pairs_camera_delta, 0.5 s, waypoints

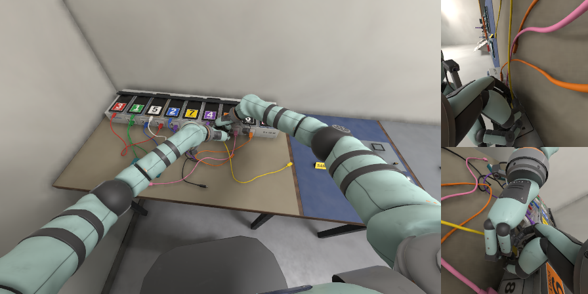R 0 -66 724, -7 51 86, -99 -16 1, 5, tips 16 27 90, 18 51 92, 5 38 52. L 4 -54 715, 6 -18 98, -99 -11 4, 0, tips 19 -37 86, 16 -47 88, 5 -38 53. Base. Head -9 46. Camera 1332, 2 -58 -81

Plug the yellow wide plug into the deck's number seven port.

R: position x=+0 y=-1 z=+3 rotation rx=-0.3 ry=+0.3 rz=+0.2 grip=-5 thumb thumb_x=+2 thumb_y=+13 thumb_z=-6 index index_x=+0 index_y=-15 index_z=-10 middle middle_x=+0 middle_y=+0 middle_z=+0 | L: position x=-4 y=-5 z=+5 rotation rx=-0.1 ry=-0.2 rz=-0.1 grip=+1 thumb thumb_x=-3 thumb_y=-4 thumb_z=-1 index index_x=+2 index_y=+10 index_z=-3 middle middle_x=+0 middle_y=+0 middle_z=+0 | base forward=+0 left=+0 turn_left=+0.0
